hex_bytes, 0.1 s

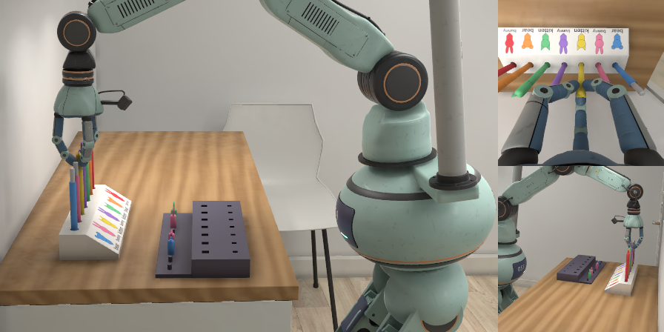R -329 391 1508, -1 100 0, -43 -1 -90, 7, tips 0 -11 146, 10 5 146, -10 6 146. Base. Camera 558, 0 26 97, 100 -2 0

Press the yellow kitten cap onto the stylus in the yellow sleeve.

8047FD7E5800800800F238007D680181B80C8017E480E802800800800
